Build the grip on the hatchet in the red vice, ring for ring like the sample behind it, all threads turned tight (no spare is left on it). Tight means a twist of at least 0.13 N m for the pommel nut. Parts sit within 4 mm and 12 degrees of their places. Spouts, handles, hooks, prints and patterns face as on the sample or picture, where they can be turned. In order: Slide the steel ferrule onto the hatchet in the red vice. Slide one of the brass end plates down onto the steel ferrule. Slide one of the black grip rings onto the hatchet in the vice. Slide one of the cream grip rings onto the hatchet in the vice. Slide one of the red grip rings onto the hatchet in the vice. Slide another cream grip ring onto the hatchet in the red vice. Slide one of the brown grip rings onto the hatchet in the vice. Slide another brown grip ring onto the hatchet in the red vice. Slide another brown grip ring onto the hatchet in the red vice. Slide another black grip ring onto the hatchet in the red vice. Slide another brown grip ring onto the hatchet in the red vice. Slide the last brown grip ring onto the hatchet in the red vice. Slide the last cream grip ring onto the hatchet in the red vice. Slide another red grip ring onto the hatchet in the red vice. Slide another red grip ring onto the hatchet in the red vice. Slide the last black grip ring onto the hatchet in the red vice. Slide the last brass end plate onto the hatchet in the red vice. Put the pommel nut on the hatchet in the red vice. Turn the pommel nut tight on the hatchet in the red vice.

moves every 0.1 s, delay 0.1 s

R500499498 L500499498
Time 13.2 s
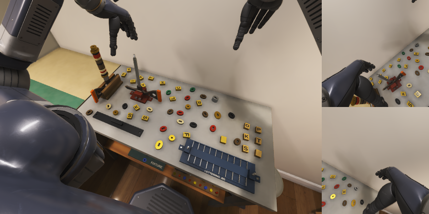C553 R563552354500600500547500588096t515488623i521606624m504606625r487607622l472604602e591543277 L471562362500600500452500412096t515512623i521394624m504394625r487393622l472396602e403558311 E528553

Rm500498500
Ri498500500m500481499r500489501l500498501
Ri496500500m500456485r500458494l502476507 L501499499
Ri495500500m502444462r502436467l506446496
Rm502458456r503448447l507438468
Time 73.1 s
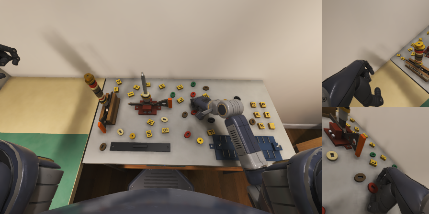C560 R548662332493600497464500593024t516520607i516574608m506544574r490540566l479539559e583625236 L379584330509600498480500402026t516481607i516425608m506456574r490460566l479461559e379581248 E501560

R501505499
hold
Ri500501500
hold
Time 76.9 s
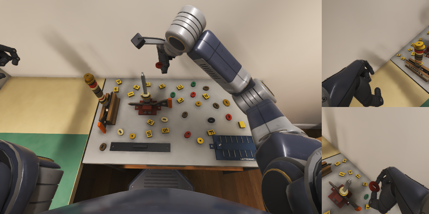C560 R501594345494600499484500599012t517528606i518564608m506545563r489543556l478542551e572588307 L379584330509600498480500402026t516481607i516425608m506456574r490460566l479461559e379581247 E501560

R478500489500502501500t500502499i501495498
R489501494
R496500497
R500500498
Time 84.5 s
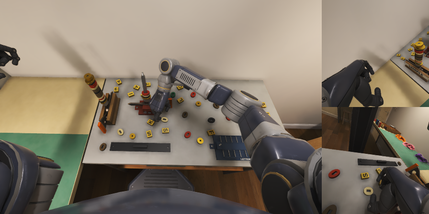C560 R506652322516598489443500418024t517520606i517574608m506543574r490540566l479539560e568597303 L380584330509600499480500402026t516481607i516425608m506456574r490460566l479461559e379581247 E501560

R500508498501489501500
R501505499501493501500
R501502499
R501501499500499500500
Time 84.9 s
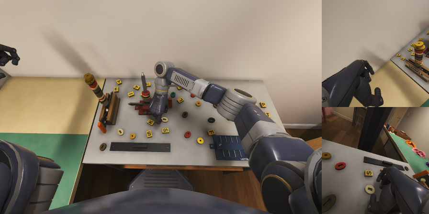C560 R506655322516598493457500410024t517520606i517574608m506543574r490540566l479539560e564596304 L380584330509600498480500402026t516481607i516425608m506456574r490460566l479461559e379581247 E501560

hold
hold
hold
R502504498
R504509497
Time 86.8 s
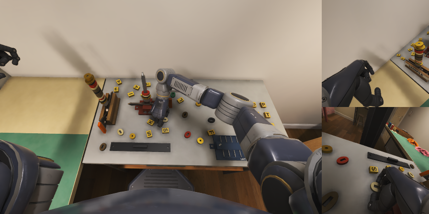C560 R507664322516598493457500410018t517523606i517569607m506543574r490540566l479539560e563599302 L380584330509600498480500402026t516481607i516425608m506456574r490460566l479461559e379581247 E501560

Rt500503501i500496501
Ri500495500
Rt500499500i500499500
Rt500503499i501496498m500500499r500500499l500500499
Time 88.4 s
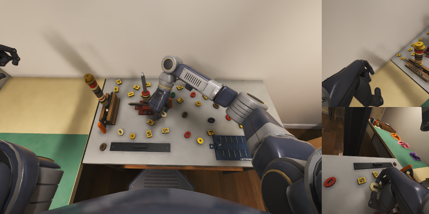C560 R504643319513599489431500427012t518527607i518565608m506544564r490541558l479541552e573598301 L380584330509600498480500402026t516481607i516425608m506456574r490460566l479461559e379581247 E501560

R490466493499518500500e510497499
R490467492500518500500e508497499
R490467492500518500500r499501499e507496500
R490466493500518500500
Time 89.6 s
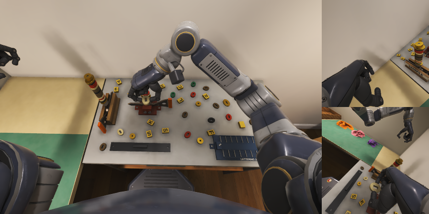C560 R489600311500598483400500502012t518527607i518565608m506545563r490542556l478542551e579590304 L380584330509600498480500402026t516481607i516425608m506456574r490460566l479461559e379581247 E501560

R496483500500518500500
R497486501500518500500
R498489502500518501500
R499491503500518501500
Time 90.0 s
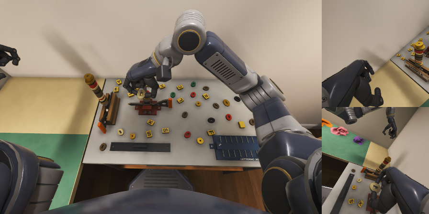C560 R486592312495599484405500530012t518527607i518565608m506545563r490542556l478542551e578585306 L380584330509600498480500402026t516481607i516425608m506456574r490460566l479461559e379581247 E501560

R500492504500518500500
R500494504500518500500e500490504
R501497505500518500500
R502498506500518500500
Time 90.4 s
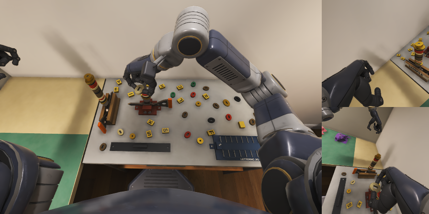C560 R486589314490598485416500555012t518527607i518565608m506545563r490542556l478542551e578582308 L380584330509600498480500402026t516481607i516425608m506456574r490460566l479461559e379581247 E501560

R502499507500518500500
R502500507500518500500
R503501507500518499500
R503501508501518500500
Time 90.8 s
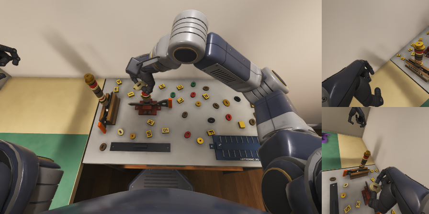C560 R486589317486598488435500576012t518527607i518565608m506545563r490542556l478542551e577580309 L380584330509600498480500402026t516481607i516425608m506456574r490460566l479461559e379581247 E501560

R503501509501518500500e495493504
R503502509500518500500e494493504
R503502510500518500500e491494504
R503502510500518500500e490495504
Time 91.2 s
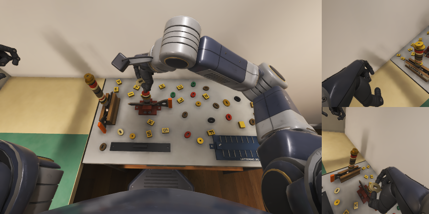C560 R487589322484598493458500591012t518527607i518565608m506545563r490542556l478542551e575577311 L380584330509600498480500402026t516481607i516425608m506456574r490460566l479461559e379581247 E501560

R503502511500518500500e490494504
R503502512500518500500
R503502513500518500500
R503503514500518500500e491492504
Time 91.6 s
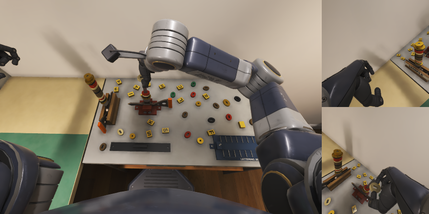C560 R488590327483598497485500599012t518527607i518565608m506545563r490542556l478542551e571575312 L380584330509600498480500402026t516481607i516425608m506456574r490460566l479461559e379581247 E501560

R504503515500518499500e494486505
R504503516501517499500e496483505
R503502514501514500500e495485503
R503501510500510500500e497488502
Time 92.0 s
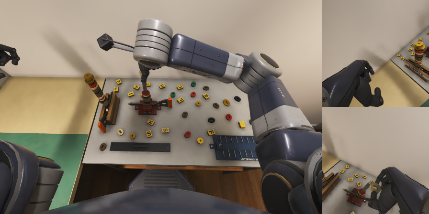C560 R489592335483599502512500599012t518527607i518565608m506545563r490542556l478542551e567569314 L380583330509600498480500402026t516481607i516425608m506456574r490460566l479461559e379581247 E501560

R502501505500506500500e500490502
R502500502e500496501
hold
R501499499
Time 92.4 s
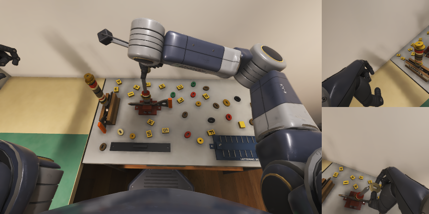C560 R489593338483599504522500598012t518527607i518565608m506545563r490542556l478542551e567566315 L380584330509600498480500402026t516481607i516425608m506456574r490460566l479461559e379581247 E501560

hold
hold
R496501500500497500500
R492503502500495500500
R493504502500495500500
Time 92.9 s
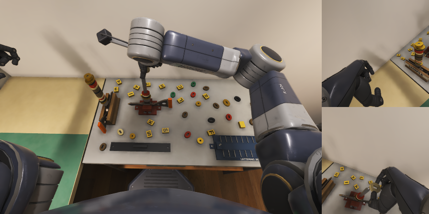C560 R488593339483599503519500598012t518527607i518565608m506545563r490542556l478542551e566566315 L380584330509600499480500402026t516481607i516425608m506456574r490460566l479461559e379581247 E501560

R496504501500496501500
R498503500500497501500
R500504500500498500500
R500506499
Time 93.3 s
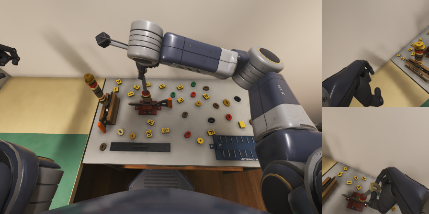C560 R486595340483598502514500599012t518527607i518565608m506545563r490542556l478542551e566567315 L380584330509600498480500402026t516481607i516425608m506456574r490460566l479461559e379581247 E501560

R501509499
R501510499
R501511499500500501500t499503498r500501500
R501512499501500504500
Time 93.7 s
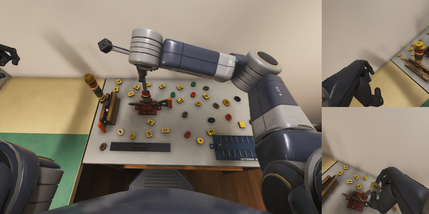C560 R486599340483599502513500599012t518527607i518565608m506545563r490542556l478542551e567570314 L380584330509600499480500402026t516481607i516425608m506456574r490460566l479461559e379581247 E501560

R502515499501500508500i501494498e515514494
R503524500501500512500t499504498i500494498
R503527500502500515500t499503498i500494498m500501499
R503532499502500512500i501494498
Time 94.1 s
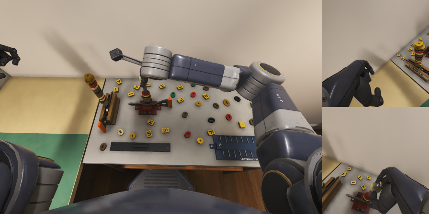C560 R485607340469595504513500599012t517527607i518564608m506545563r490543556l478542551e573577311 L380584330509600498480500402026t516481607i516425608m506456574r490460566l479461559e379581247 E501560

R502537499501500506500t499505497i501493497e513525485
R502537500t500506497i502491496e507518489
R502533500i502490496e504515491
R502523500i502491496e502511494
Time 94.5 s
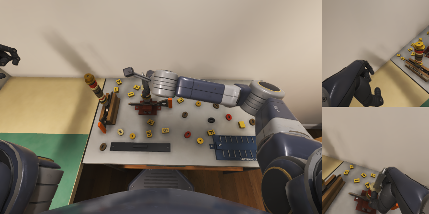C560 R485623340461592505513500599012t518528607i518564608m506546562r490543556l478542551e579588305 L380584330509600499480500402026t516481607i516425608m506456574r490460566l479461559e379581247 E501560

R502513500t499504498i501493497e501506497
R502506500t499506497i501492497e500503498
Rt499507497i501491496e500500499
Ri501490496
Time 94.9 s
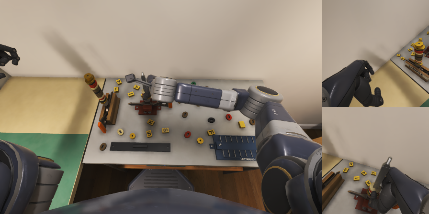C560 R485628340461592505513500599012t518528607i518564608m506546562r490543556l478542551e580592303 L380584330509600499480500402026t516481607i516425608m506456574r490460566l479461559e379581248 E501560

Rt500509496i502489495
Rt500507497i502491496
R503501500t500502499i501497499
R505500499t500499500i500501500
R513499498t499498500i499502500
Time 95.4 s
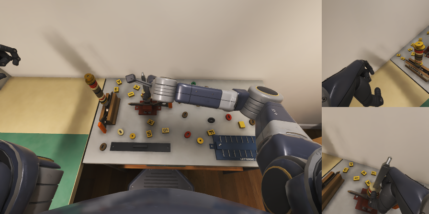C560 R485628340461592505513500599013t519528607i518565608m506546562r490543556l478542551e580592303 L380584330509600499480500402026t516481607i516425608m506456574r490460566l479461559e380581248 E501560

R523498497500499500500t498496500i499503500
R533492495500493499500t499495500i499504500e535492487
R539489493500487497500t499494501i499508500m500499505r500498503l501498502e544485483
R541491493500483496500t499496500m500499506r500497504l500499503e546482478
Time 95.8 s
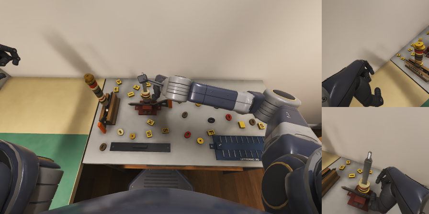C560 R496626338463593502506500600019t517523607i517568608m506546563r490543556l478542551e589591298 L380584330509600498480500402026t516481607i516425608m506456574r490460566l479461559e379581247 E501560

R540497492500482496500m500500506r500498506l501498506e545481473
R540501492501482496500m500500506e541480470
R539504491501482496500m500499505l500500503e537479469
R537509492501482496500m500499504r500500502l500500502e530480471
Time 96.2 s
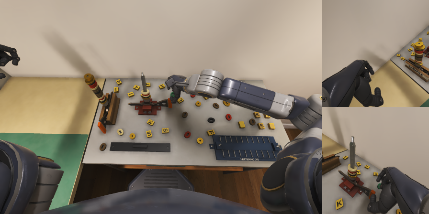C560 R514625335469595494479499598025t516520607i516574608m506545571r490540563l479539557e608582287 L379584330509600499480500402026t516481607i516425608m506456574r490460566l479461559e379581247 E501560

R533515493501482496500r500500502l500500502e524480475
R529522493501482496500m500500501r500500502
R526527494501482496500m500500501r500500502
R521532496502482497500
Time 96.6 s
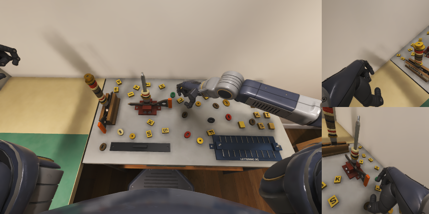C560 R528633331477597488453500588024t516520607i516574608m506544574r490540565l478539559e619574276 L379584330509600499480500402026t516481607i516425608m506456574r490460566l479461559e379581247 E501560

R516535497503482497500
R512537497503483497500
R508535497503484497500e495509505
R504526498502487497500
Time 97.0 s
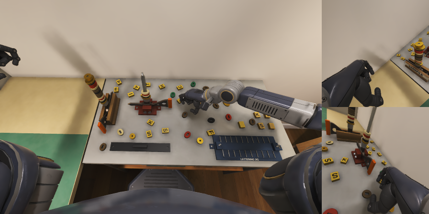C560 R535649330485598486432500574024t516520607i516574608m506544574r490540566l478539559e620575273 L379584330509600498480500402026t516481607i516425608m506456574r490460566l479461559e379581247 E501560

R501516499502492498500
R500508499501496499500
hold
R501500499
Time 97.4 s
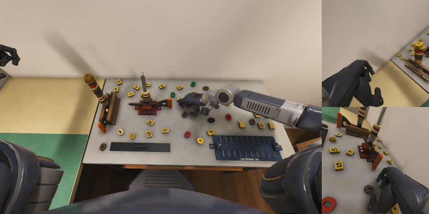C560 R535656330489599487425500566024t516520607i516574608m506544574r490540566l478539559e618578275 L379584330509600498480500402026t516481607i516425608m506456574r490460566l479461559e379581247 E501560

hold
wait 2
R499504498
R498510496
R497515495
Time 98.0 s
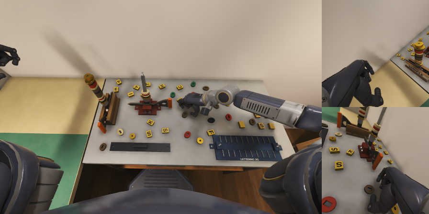C560 R535656330489599487425500566024t516520607i516574608m506544574r490540566l478539559e618578275 L379584330509600498480500402026t516481607i516425608m506456574r490460566l479461559e379581247 E501560

R497517495
R499515497
R500511499
hold
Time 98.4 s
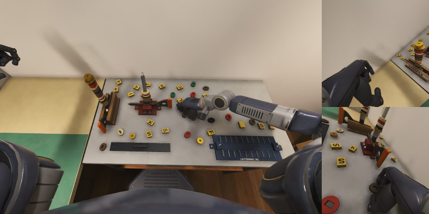C560 R534663328489599487425500566024t516520607i516574608m506544574r490540566l478539559e617583275 L379584330509600498480500402026t516481607i516425608m506456574r490460566l479461559e379581247 E501560

hold
R501501498t500503500i500496500
Rt501504500i501495500
hold
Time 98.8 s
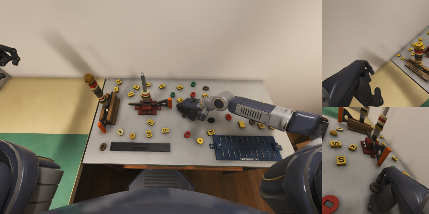C560 R534664329489599487425500566022t516521606i517572608m506544574r490540566l478539559e616584275 L379584330509600499480500402026t516481607i516425608m506456574r490460566l479461559e379581248 E501560

Rt501504500i501495500
Ri500495500
Rt500503500i500495500
Rt500503500i500495500
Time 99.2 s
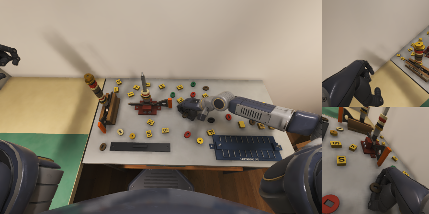C560 R534664328489599487425500566016t517524606i517566608m506544574r490540566l478539559e616583275 L379584330509600499480500402026t516481607i516425608m506456574r490460566l479461559e379581248 E501560

Rt500503500i501495500
Rt500501499i500498499
Rt500505498i501495497m500500497r500500498l501500498
Rt500508497i501492496r500500497
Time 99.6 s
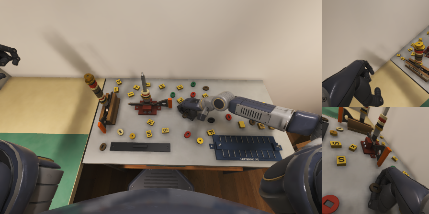C560 R534664329489599487425500566013t517526606i518564608m506544574r490540566l478539559e616583275 L379584330509600499480500402026t516481607i516425608m506456574r490460566l479461559e379581248 E501560

Ri502491496m500500497l501500497
R500499499t500509497i502489496m500500497r500500497
R500495499m500500497r500500497l501500498e501495503
R500488499t500507497i502490496m500500497l500500498e503490503
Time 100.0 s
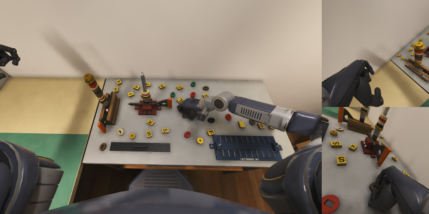C560 R534664328489599487425500566012t518527606i518565608m506544570r490540562l479540556e616583274 L379584330509600499480500402026t516481607i516425608m506456574r490460566l479461559e379581247 E501560

R499476500500503500500t499504498i501493497m500500497r500500497l500500498e505486501
R498467500500508500500t499503498i501494497m500500497l500500498e507482499
R495465500500513500500m500500497r500501497l500501498
R491466500500516500500m500500497l500501498
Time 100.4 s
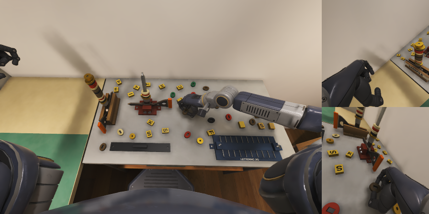C560 R533653329488599488430500572012t518527607i518565608m506544566r490540559l479540554e618577275 L379584330509600498480500402026t516481607i516425608m506456574r490460566l479461559e379581247 E501560

R488467502500518501500i501492496
R488469502500519501500t499504498i501491496m500501498r500501499l500501499
R488470502500519500500t500506497i502490495l500501499
R487469502500519500500t500507497i502489495r500501499
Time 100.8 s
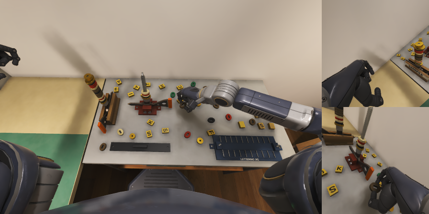C560 R528639330485598492452500588012t518528607i517565608m506544563r490541557l478541552e618579274 L379584330509600498480500402026t516481607i516425608m506456574r490460566l479461559e379581247 E501560

R485466502500519500500t500508496r499501499e486504522
R483463502500518500500i502488494e481497531
R479459503500517500500r500501499e475492538
R477456504500516500500e469486542
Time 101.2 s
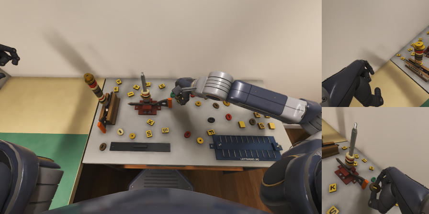C560 R521623331483598497479500598012t518528607i517565608m506545563r490542556l478542551e612581282 L379583330509600498480500402026t516481607i516425608m506456574r490460566l479461559e379581248 E501560

R476455504500513500500e465479542
R474456505500510500500e464475539
R472456505500509500500e460473536
R470459505500508500500t499507497i502489495e457472531
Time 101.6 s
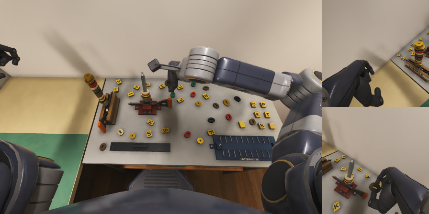C560 R509603334483598500497500600012t518528607i517565608m506545563r490543556l478542551e598573300 L379584330509600498480500402026t516481607i516425608m506456574r490460566l479461559e379581247 E501560

R464470506500510500500t498503498i501492496e451475528
R461482507500512500500t498502499i501493497 Le499497499
R468492506500510500500
R480499503500506500500
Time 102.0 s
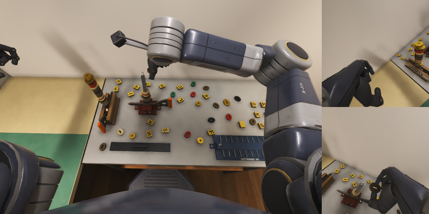C560 R493592337483599502513500599012t517527607i517565608m506545563r490543556l478542551e577562313 L380583330509600498480500402026t516481607i516425608m506456574r490460566l479461559e379581247 E501560

R492502501500503500500
R498501500
hold
R501500499501500501500
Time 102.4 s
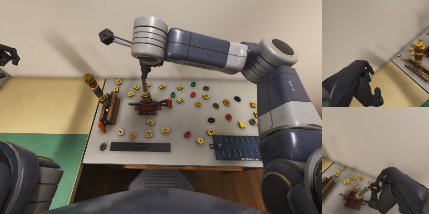C560 R489592338483599503518500598012t517527607i517565608m506545563r490543556l478542551e569561315 L380583330509600499480500402026t516481607i516425608m506456574r490460566l479461559e379580247 E501560

hold
R501499499500500500500
R501499499
R500500499
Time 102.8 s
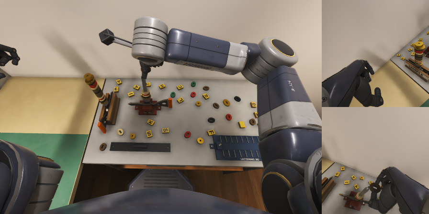C560 R489592339483598503518500598012t517527607i517565608m506545563r490543556l478542551e570561315 L380584330509600498480500402026t516481607i516425608m506456574r490460566l479461559e379580247 E501560

R496501500500499500500
R492503501500498500500
R493504501500498500500
R496504501500498500500
